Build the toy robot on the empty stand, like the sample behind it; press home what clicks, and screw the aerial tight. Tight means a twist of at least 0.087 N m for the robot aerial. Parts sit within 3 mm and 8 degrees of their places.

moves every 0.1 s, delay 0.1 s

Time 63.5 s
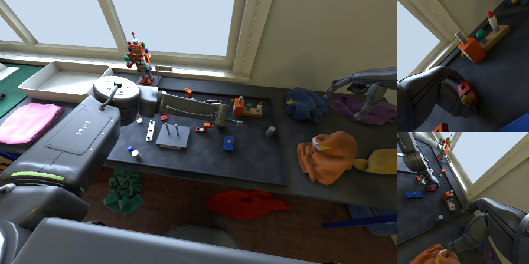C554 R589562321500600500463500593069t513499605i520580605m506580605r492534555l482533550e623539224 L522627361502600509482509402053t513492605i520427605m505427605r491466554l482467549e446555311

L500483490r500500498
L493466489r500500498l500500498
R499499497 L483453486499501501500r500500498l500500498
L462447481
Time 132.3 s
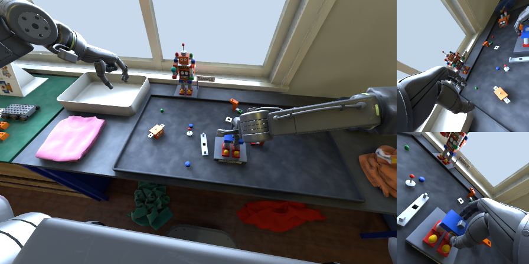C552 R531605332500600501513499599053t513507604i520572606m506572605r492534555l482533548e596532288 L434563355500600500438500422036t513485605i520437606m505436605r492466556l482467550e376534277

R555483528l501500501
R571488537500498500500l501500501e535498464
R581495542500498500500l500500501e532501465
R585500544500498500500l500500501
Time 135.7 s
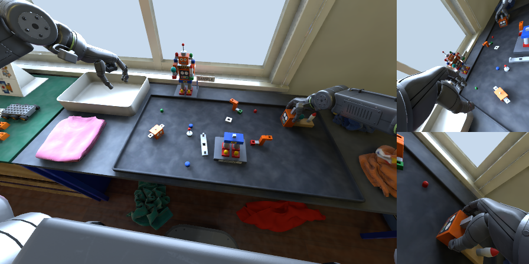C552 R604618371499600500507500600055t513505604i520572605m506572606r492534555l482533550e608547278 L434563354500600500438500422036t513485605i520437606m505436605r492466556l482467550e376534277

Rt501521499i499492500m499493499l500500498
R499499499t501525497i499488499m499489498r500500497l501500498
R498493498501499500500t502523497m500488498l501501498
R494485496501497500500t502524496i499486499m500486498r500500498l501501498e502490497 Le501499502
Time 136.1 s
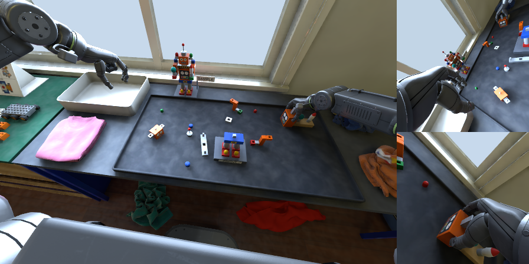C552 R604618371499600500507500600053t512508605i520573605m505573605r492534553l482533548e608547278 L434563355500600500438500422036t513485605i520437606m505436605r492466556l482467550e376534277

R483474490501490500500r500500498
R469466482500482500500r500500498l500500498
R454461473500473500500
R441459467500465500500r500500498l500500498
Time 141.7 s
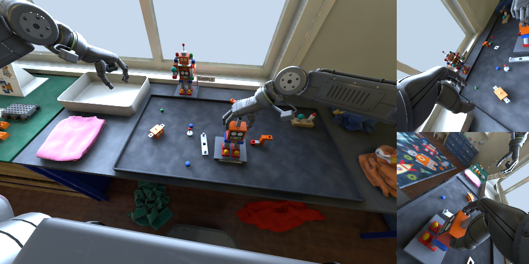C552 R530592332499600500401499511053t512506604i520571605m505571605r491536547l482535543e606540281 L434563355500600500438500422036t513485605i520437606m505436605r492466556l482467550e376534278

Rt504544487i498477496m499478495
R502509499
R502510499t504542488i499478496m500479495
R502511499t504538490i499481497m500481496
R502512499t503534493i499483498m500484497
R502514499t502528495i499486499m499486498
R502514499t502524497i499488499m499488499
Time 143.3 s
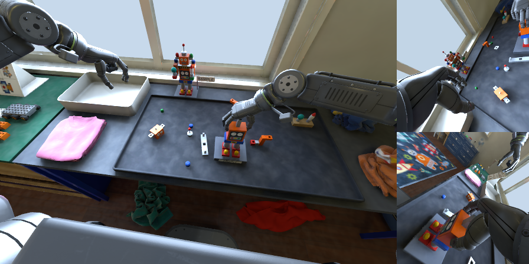C552 R530594333499600501401499511052t512507604i520571605m505571604r491536547l482535543e606540281 L434563355500600500438500422036t513485605i520437606m505436605r492466556l482467550e376534278

R502509499t503531495i499485499m500485498 L502499500
R501504499 L507499499500502500500
R501501499500500500500t502523498i499489500m500489499 L514500497500505500500
R501500499t500508500i500496500m500496500 L528509494500509500500
Rt500499500i500501500m499500500 L541520491500514500500
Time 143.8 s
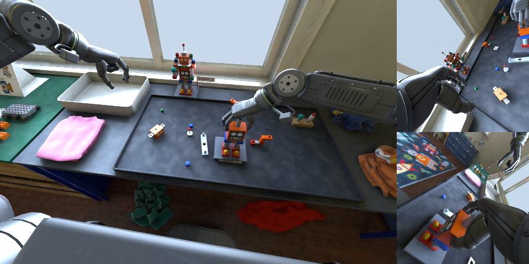C552 R530594332499600501401499511053t512506604i520571605m506572605r491536547l482535543e606540281 L436563354500600500436500423036t513485605i520437606m505436605r492466556l482467550e377534279

Ri500501500m499501500 L554533488500518500500e512496521
Rt500498500i500502500m499502500 L562543485500522500500e517494527
Rt500498500i500502500m500502500 L566549484500523500500e522495533
R500499499t500494500i500505500m500505500r500499501l500499501 L567553483500524500500
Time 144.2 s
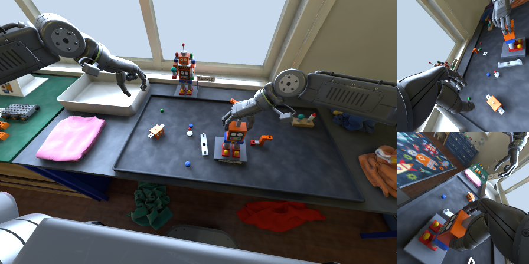C552 R530594332499600501401499511057t512504604i521574605m505574605r491536547l482535543e606540280 L451573351500600500422500437036t513485605i520437606m505436605r492466556l482467550e381532285

R500490499t500494500i499506500m500507500r500500503l500499503 L567555484500523500500
R501479499500501500500t501505500i499496500m500497500r500498508l500498507 L567557484500523499500
R511461499500505500500t501513500i499487500m500488500 L566559484500523499500
R523446499500512500500i500488500e513475479 L565560484500523499500
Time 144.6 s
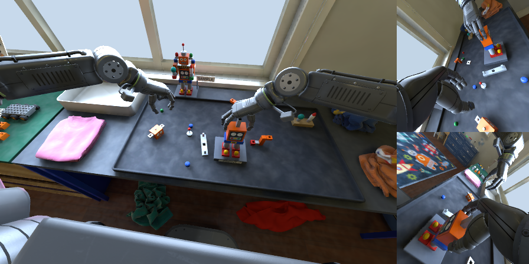C552 R530591332499600501401499512061t512502604i520575605m505576605r491534552l482533548e606538279 L472590346499600500409499458036t513485605i520437606m505436605r492466556l482467550e391534298

R544440498500522500500t500501500i500499500m500498500 L564561484500522499500e549523544
R562441498500531500500t500510500i500496500m500497500r500500499l501500499 L562561485500521499500e553526541
R577449497500538500500t500511499i500495499m500496499r500500498l501500498 L556558486500519499500
R586457498499543500500t500512498i500493499 L548553488501517500500
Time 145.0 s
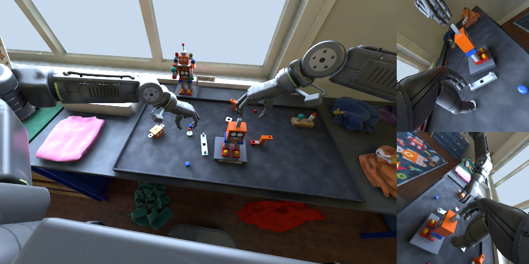C552 R543573332499600501406499534042t513513605i520567605m505568605r491534555l482533550e614531266 L491608342499600499402499480036t513485605i520437606m505436605r492466556l482467550e406541311

R591466498499546500500t500499500i500499500m500499500r500500501l500500501 L535543491501512500500
R592473498499547499500i500500501m500499501 L524533494501508499500
R586481498499544499500e516507454 L513522496501505499500
R577489498499539499500e511507464 L507513498
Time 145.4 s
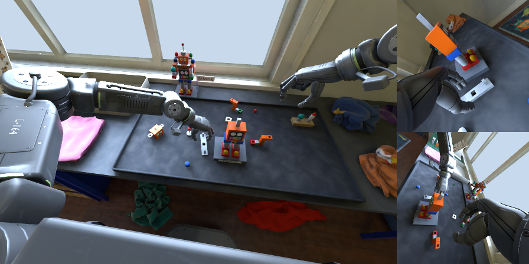C552 R570562331499600501432499574035t513516604i520564605m505565605r491534555l482533550e621532248 L502621339499600499400499493036t513485605i520437606m505436605r492466556l482467550e415548316

R560498498499530499500
R543504499500522499500 L500502499500500500500
R526507499500514499500
R514505499 L499500500
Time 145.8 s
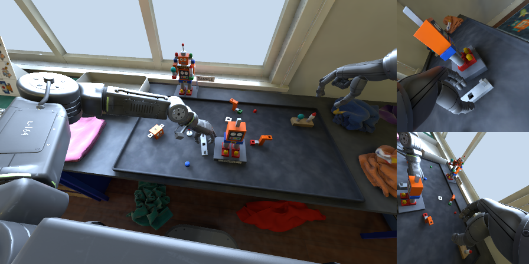C552 R589562331499600500459500591036t513515604i520563606m505564605r491534555l482533550e623535241 L503624339500600500400500495036t513485605i520437606m505436605r492466556l482467550e416549316

hold
hold
hold
hold
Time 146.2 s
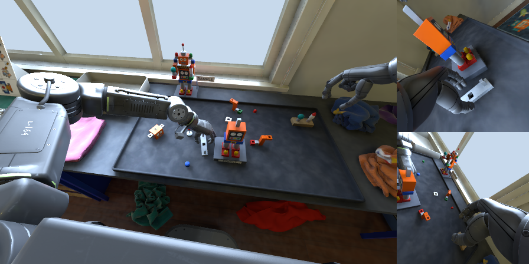C552 R592563331500600500463500593036t513515604i520563606m505564605r491534555l482533550e624535240 L503624339500600499400500495036t513485605i520437606m505436605r492466556l482467550e416550316

hold
hold
R498499500 L498499499
R497499500
hold
R498499499
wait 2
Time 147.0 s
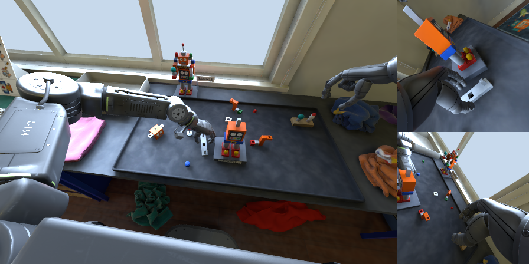C552 R591563331500600500463500593036t513515604i520563606m505564605r491534555l482533550e624535241 L503624339500600499400500495036t513485605i520437606m505436605r492466556l482467550e416550316

L499504498
L498509498501500499500
L498513498
L498513498t500495500i500504500m500503500
L499510498t500490500i500509500m500509500
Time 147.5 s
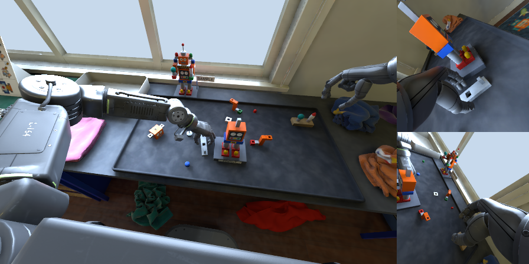C552 R591563331500600500463500593036t513515604i520563606m505564605r491534555l482533550e624535241 L502627339500600500400500495035t513485605i520437606m505437605r492466556l482467550e416551316

Lt500487500i500512500m500512500
Lt500493498i500504499m500503499
Lt501488496i499505498m500504498r500500498l500500498
Lt502481493i499508497m500507496l501500498
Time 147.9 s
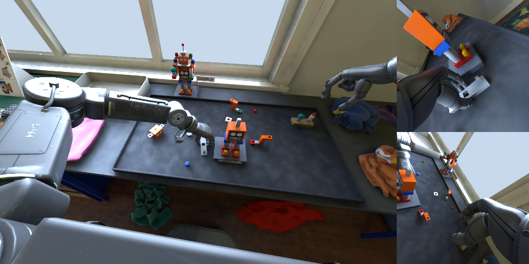C552 R591563331500600500463500593036t513515604i520563606m505564605r491534555l482533550e624535241 L502629339500600500400500495021t513477605i520444605m505443605r492466555l482467550e416552316

L499498500i499509497r500500497
L499492499i499510497m500508497l501499498
L497484499500502500500t501484495r500500498
L487471496500507500500r500500498l500500498e487488495
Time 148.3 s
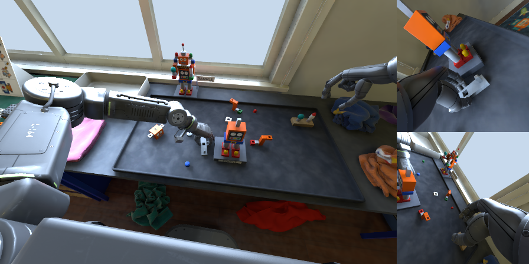C552 R591563331500600500463500593036t513515604i520563606m505564605r491534555l482533550e624535241 L502627339500600500400500495019t513475604i520444605m506444605r492466552l483466547e416552316

L474461493500514500500m499508497r500500498l500500498
L455461488500524500500
L438468484500534500500r500500498l500500498
L425485481500541500500
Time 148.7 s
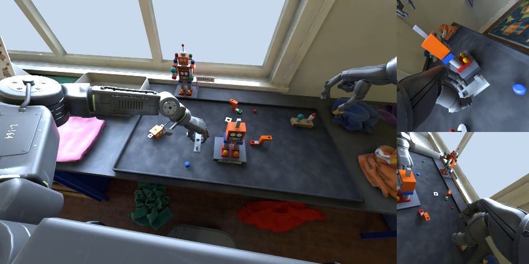C552 R591563331500600500463500593036t513515604i520563606m505564605r491534555l482533550e624535241 L492617336500600501401500515019t513476604i520444605m505444605r492466550l482466545e405549311

L422502480500543500500e462509473
L431521481499538500500r500499498l500499499
L447533485499530500500
L465535490499520500500
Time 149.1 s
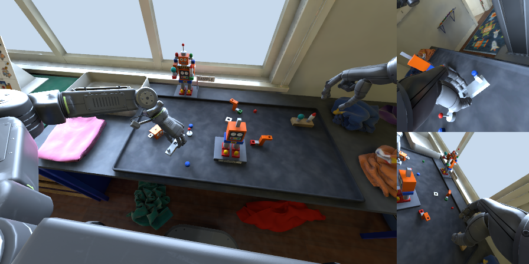C552 R591563331500600500463500593036t513515604i520563606m505564605r491534555l482533550e624535241 L470619331500600501415500553019t513476604i520444605m505444605r492466548l482466544e396552304

L479531494
L489522496
L495514497500502501500r499499499l500499499
L498508498
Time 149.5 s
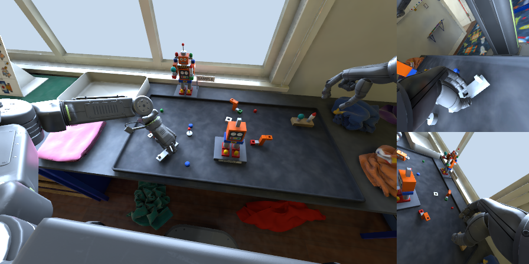C552 R591563331500600500463500593036t513515604i520563606m505564605r491534555l482533550e624535241 L465627330501600500421500561019t513476604i520444605m505444605r492465548l482465543e395556303

hold
L500502500
hold
hold
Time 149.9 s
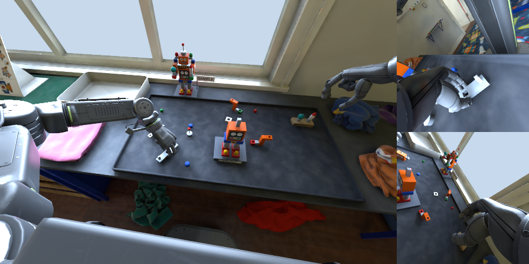C552 R591563331500600500463500593036t513515604i520563606m505564605r491534555l482533550e624535241 L465629330500600500421500562019t513476604i520444605m505444605r491465547l481464543e395557303

hold
R494494499 Lt502487496i499507498m500506498
R485490499500499500500 Lt501496499i500502499m500502499
R465490498500496500500 Lt500501500i500499500m500499500
R445494498500493500500 Lt500501500i500499500
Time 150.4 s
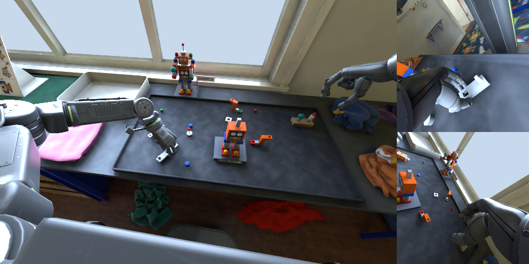C552 R588561331500600500462500593036t513515604i520563606m505564605r491534555l482533550e623534242 L465629330500600500421500562021t513477604i520444605m505443605r491465547l481464543e395557303

R426503498500491500500e490483528 L499500499t500501500i500498500m500498500
R415511498500490500500e487481535 L499499499t500502500i500497500m500497500
R410518497500489500500e482480542 L499493499t500506500i500495500m500495500r500500501l500501501
R409523496500489500500e478482547 L498485500500498500500t500504500i500498500m500497500r500502502
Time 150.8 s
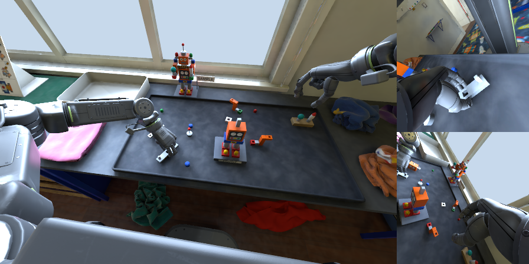C552 R564563331501600500453500588036t513515604i520563606m505564605r491534555l482533550e620529251 L465629330500600500421500562027t513480604i520440605m505440605r491465547l481465543e395557303

R409526496500489501500e472485553 L493472504500491500500m500500501r500501505l501502503
R410529496500489501500e466485556 L486459509500482500500r500501504l501502505
R410532496500489501500 L478445516500470500500m500501500l500500503
R410535496500489501500 L472435520500461499500r500500502l500500502
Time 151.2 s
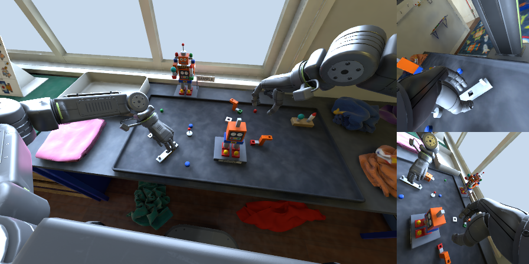C552 R537571331501600500443501582036t513515604i520563606m505564605r491534555l482533550e611524268 L462618332500600501413499549030t513482604i520440605m505439605r491466552l482467547e390552299

R411537496500489501500 L467428524499454499500l500500501e468473462
R412539496500489501500 L465425526499451499500r500500502
R414541496500489501500e437511557 L463424527499449499500l500500501
R415544497501490501500e434517552 L463424527500448500500r500500502l500500501
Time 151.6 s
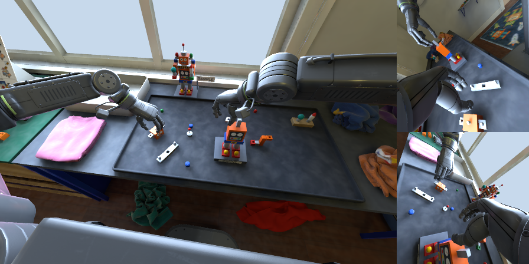C552 R510583330501600499434501575036t513515604i520563606m505564605r491534555l482533550e595524287 L452596340500600500400500501030t513482604i520440605m505439605r491466554l482467548e381544287

R417547497501490501500e430524547 L462424528500446500500
R420551497501490501500e428532541 L463427527500447500500l501500501
R423555497501491501500e430539534 L467435525500451499500
R429560497501491501500e433544526 L471447521500458499500
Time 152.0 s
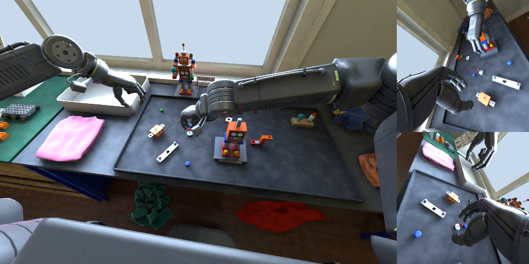C552 R485598330501600499427501568036t513515604i520563606m505564605r491534555l482533550e573532301 L440574349500600500415500448030t513482604i520440605m505439605r491466555l482467549e377539279

R439562497501493501500e439548519 L478462517500467499500
R452561497501494501500e449546512 L484476512500476500500
R467552498501496501500 L491486507500485500500
R480542498 L496494503500491501500
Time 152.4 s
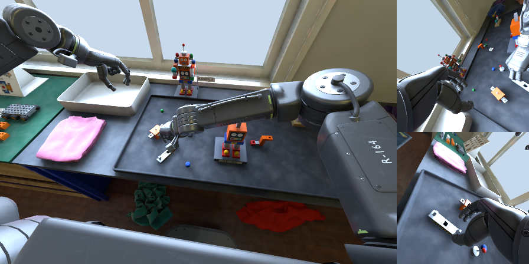C552 R468617329501600499422501563036t513515604i520563606m505564605r491534555l482533550e557545306 L434564354501600500434500424030t513482604i520440605m505439605r491466555l482467549e376537278

R490528500 L499496501
R496517500
hold
hold
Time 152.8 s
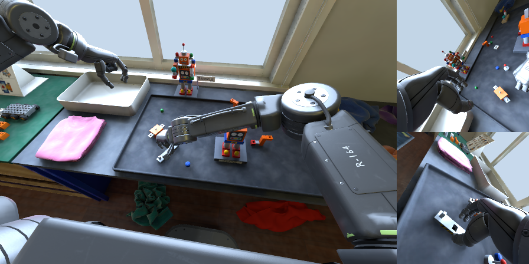C552 R466624330500600500422500562036t513515604i520563606m505564605r491534555l482533550e553551306 L434563355500600500437500422030t513482604i520440605m505439605r491466555l482467549e376537278

R501501499
hold
hold
hold
hold
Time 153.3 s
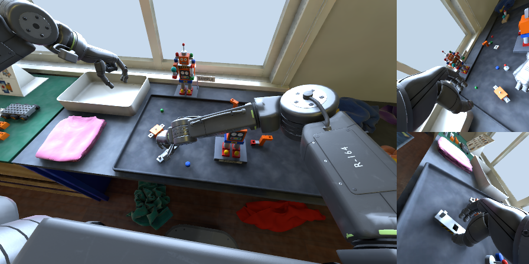C552 R466624330500600500422500562036t513515604i520563606m505564605r491534555l482533550e553551306 L434563355500600500437500422030t513482604i520440605m505439605r491466555l482467549e376537278

hold
R502499499
L502499498
hold
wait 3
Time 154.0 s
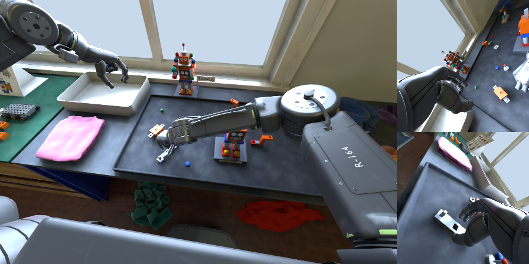C552 R466624330500600500422500562036t513515604i520563606m505564605r491534555l482533550e554551306 L434563355500600500437500422030t513482604i520440605m505439605r491466555l482467549e376537278

R500503498
R500508498
R500512498500501500500
R500513499t500503500i500496500m501497500 L501499499
R500509499t500508500i500491500m501492500
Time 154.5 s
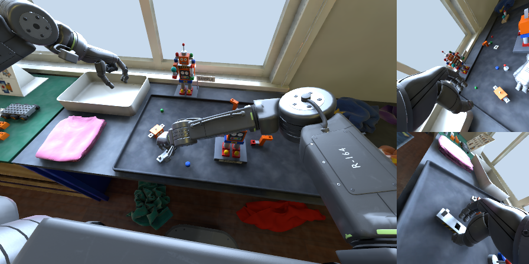C552 R466627329500600500422500563035t513516604i520563606m505563605r491534555l482533550e553553306 L434563355500600500437500422030t513482604i520440605m505439605r491466555l482467549e376537278

Rt500512500i500488500m500488500
Rt500502500i500498500m500499500
R501500499t500507499i500496499m500498499r500500499l500500499
Rt501513496i499494497m500496497r500500497l501500498
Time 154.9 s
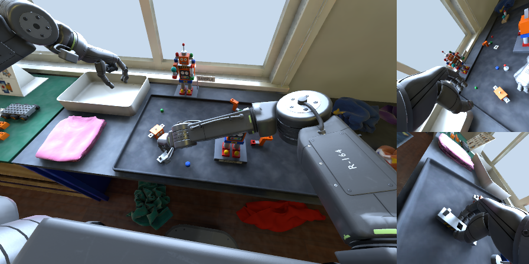C552 R466628329500600500422500563022t513522605i520556606m505557605r491534555l482533550e553555305 L434563355500600500437500422030t513482604i520440605m505439605r491466555l482467549e376537278

R501499499t502517495i499491497m499492497
R501492499l501500498
R502482499t502516495i499490498m499492498r500500498l501500498
R505464499500502501500i499490497r500500498e507473502
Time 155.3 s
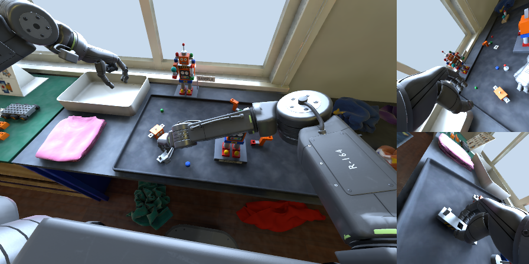C552 R466627329500600500422500563019t513524604i520555605m505556605r492534552l483533547e553554305 L434563355500600500437500422030t513482604i520440605m505439605r491466555l482467549e377537278

R510448499500504501500r500500498l500500498e513463500 Le500499500
R519433500500508500500r500500498l500500498
R529426500500513500500
R541425501500518500500m500493497r500501498l500501498
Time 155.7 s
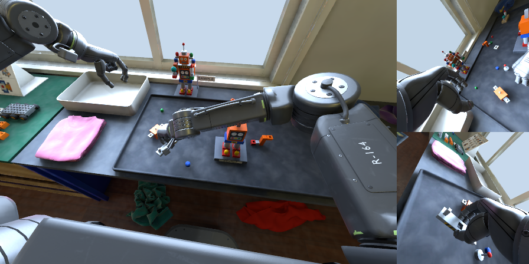C552 R470609330500600500427500568019t513523604i520555605m505555605r492534550l482533545e559541305 L434563355500600500437500422030t513482604i520440605m505439605r491466555l482467549e377537278

R551428501499522500500e543451484
R560434501499526500500
R567440501499529499500
R573448501500533499500r500501499l500501499
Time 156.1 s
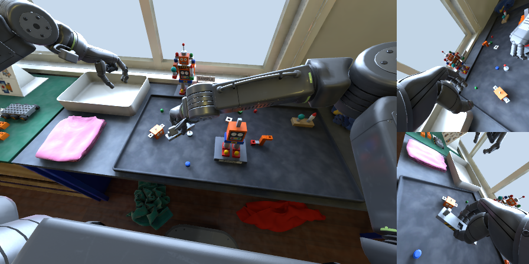C552 R487589330499600500446500584019t513523604i520555605m505555605r492535548l482534544e573527300 L434563355500600500437500422030t513482604i520440605m505439605r491466555l482467549e376537278

R578454502500535499500e550471468
R582462502500537499500e548472464
R583470502499537499500e543468460
R577482502499534500500e534468461
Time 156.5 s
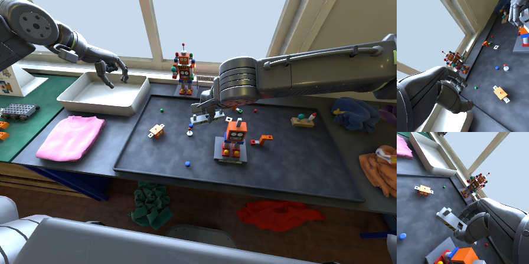C552 R510576331499600500481500598019t513523604i520555605m505555605r492535548l482535543e588518289 L434563355500600500437500422030t513482604i520440605m505439605r491466555l482467549e376537278

R567492501499530500500e526475467
R550502501500523499500
R534509500500515499500
R519510500500509499500
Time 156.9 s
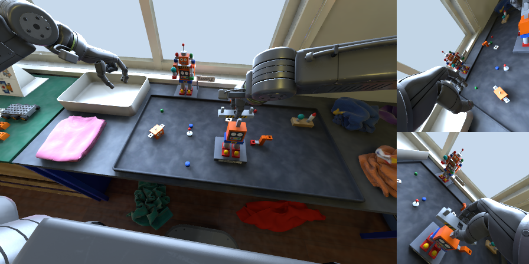C552 R528575332499600500508500600019t513523604i520555605m505555605r492535548l482535543e595513281 L434563355500600500437500422030t513482604i520440605m505439605r491466555l482467549e376537278

R510508500
hold
R502502499
hold
